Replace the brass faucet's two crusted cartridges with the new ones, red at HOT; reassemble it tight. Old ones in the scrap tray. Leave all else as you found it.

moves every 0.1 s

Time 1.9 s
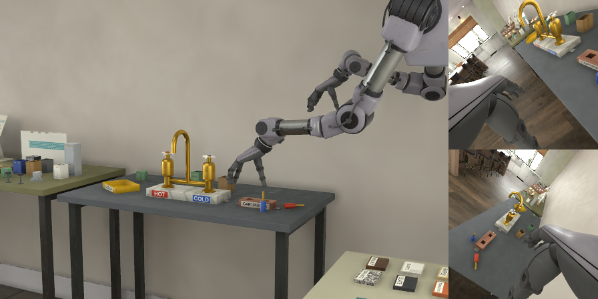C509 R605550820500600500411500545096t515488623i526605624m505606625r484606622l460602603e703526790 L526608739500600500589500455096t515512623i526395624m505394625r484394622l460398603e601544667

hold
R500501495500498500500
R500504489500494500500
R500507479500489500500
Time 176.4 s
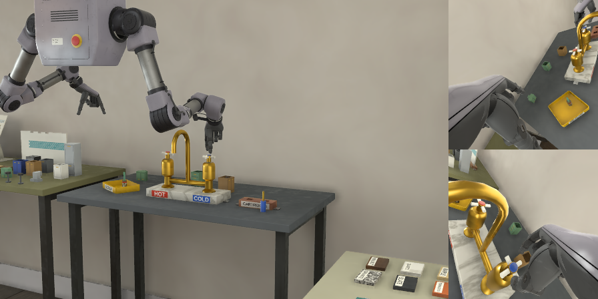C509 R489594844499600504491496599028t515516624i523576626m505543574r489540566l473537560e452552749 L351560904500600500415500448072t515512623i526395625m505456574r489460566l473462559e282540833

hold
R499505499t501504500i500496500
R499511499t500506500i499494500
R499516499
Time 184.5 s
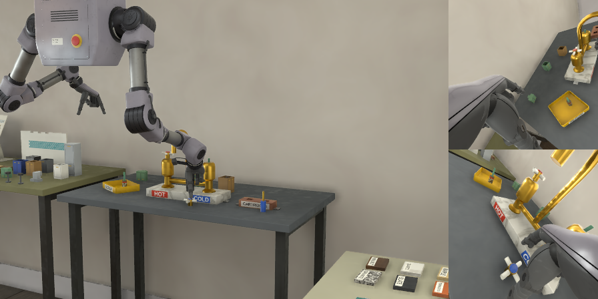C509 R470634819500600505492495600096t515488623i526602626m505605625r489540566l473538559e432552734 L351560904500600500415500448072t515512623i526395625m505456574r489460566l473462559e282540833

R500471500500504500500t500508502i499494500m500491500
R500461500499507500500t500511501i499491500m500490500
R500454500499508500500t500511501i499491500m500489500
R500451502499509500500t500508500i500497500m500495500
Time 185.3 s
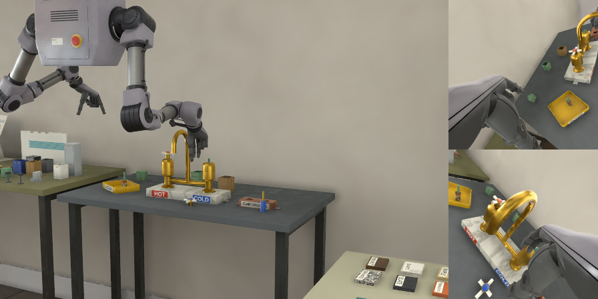C509 R474597825500600502518498598070t515503625i524589626m505588625r489540566l473538559e430550729 L351560903500600500415500448072t515512623i526395625m505456574r489460566l473462559e282540833

R526483537499510500500t500501500m500499500
R528496539499509500500t501512499i500498500m500496499r500500498l500500499
R525512535499509500500t501523498i499491500m500490498r500500497l500500497
R520525530499510500500t501527497i499487500m500487498r500500497
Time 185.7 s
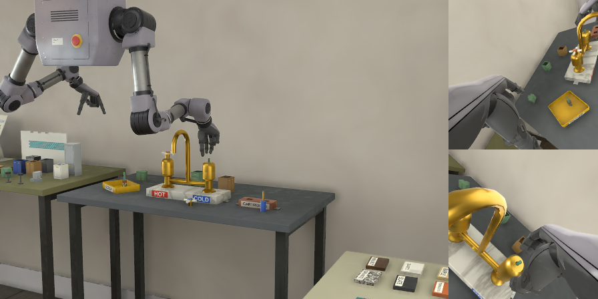C509 R485598841499600501532500595049t516519624i524584626m505582624r489540564l473538557e435555748 L351559904500600500415500448072t515512623i526395625m505456574r489460566l473462559e282540833

R511533517499507499500t499490500i500502500m500505501r500500502l500500501
R504535506500504499500l500500503
R500529500i501508499
R499519499
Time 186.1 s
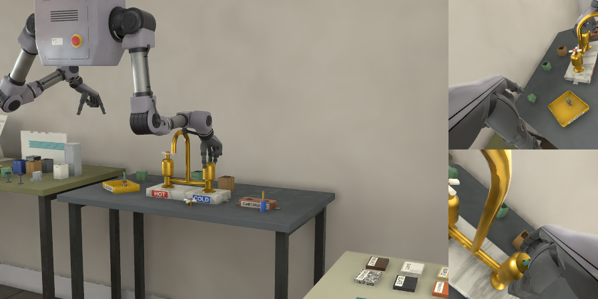C509 R487610844499600500537500593066t515507625i524588626m505588625r489540566l473538559e434556755 L351560903500600500415500448072t515512623i526395625m505456574r489460566l473462559e282540833

R500510499
hold
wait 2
Ri500497500m500498500
Rt501504500i499494500m500495500
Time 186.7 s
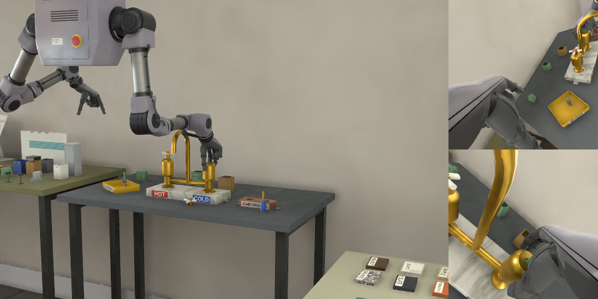C509 R487612844500600500537500593069t514504625i524589625m505589625r489540566l473538560e433556755 L351560904500600500415500448072t515512623i526395625m505456574r489460566l473462559e282540833

hold
Ri499494500m500495500
Rt500504500i499495500m500495500
Ri499495500m500495500
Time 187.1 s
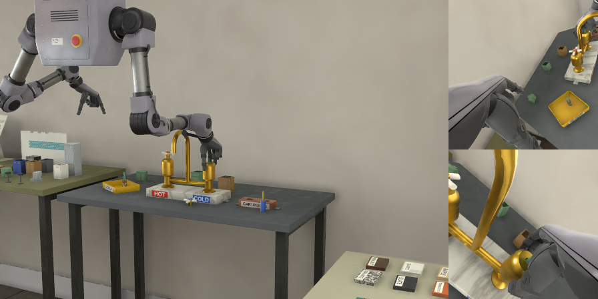C509 R487612844500600500537500593058t515509625i524581625m505582626r489540566l473538560e433556755 L351560904500600500415500448072t515512623i526395625m505456574r489460566l473462559e282540833

Rt500504500i500495500m500495500
Rt500504500i500495500m500495500
Rt500504500i500501500m500500499
Rt500500499i500499500m500499500
Rt501517498i499491499m500491498r500500499l500500499
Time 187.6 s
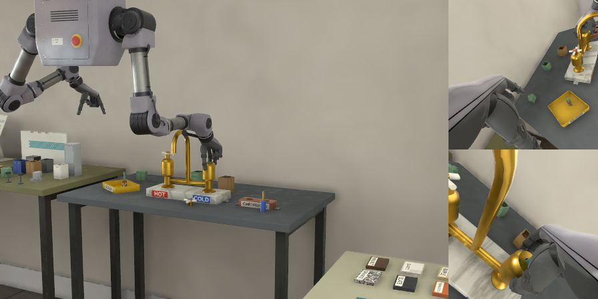C509 R487612844500600500537500593052t515513624i523579625m505580626r489540566l473538560e433556755 L351560904500600500415500448072t515512623i526395625m505456574r489460566l473462559e282540833

Rt502533492i498481497m500481495r500500497l500500497
R500500500500498500500t504545485i498475494m500476491
R500500500500487500500m500477492r500500497
R500500500500476500500t505545484i498474493m500475491r500500497l500500498
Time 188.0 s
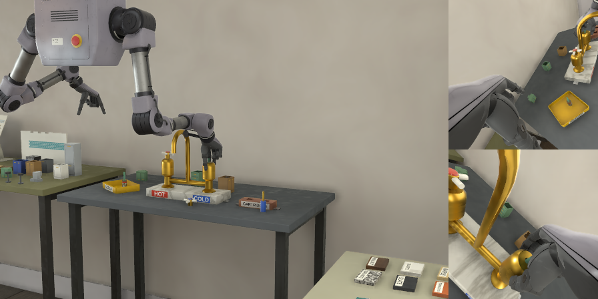C509 R488612844500600500525500597046t519515624i523577625m505577625r489540562l473538557e436556755 L351560904500600500415500448072t515512623i526395625m505456574r489460566l473462559e282540833

R499500500500471500500t502545484l500500498
R497500500500468501500t498545484m500477492r500500497l500500498
R497501500500459501500t496545483l500500498
R497501500500451501500r500501497l500501498
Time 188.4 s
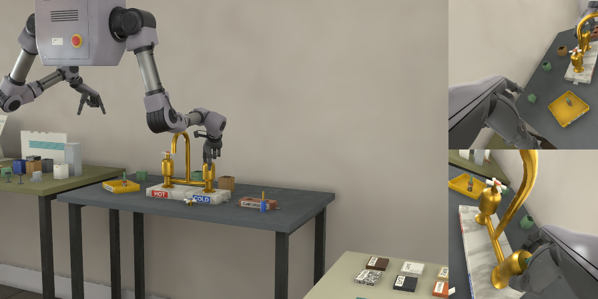C509 R488612844500600500473500596047t515515624i523576625m505576625r489540559l473538554e448554755 L351560903500600500415500448072t515512623i526395625m505456574r489460566l473462559e282540833

R499501500500448500500
R500500500500451500500t505547484i498476494r500501498l500501498
R501500501500469501500
hold
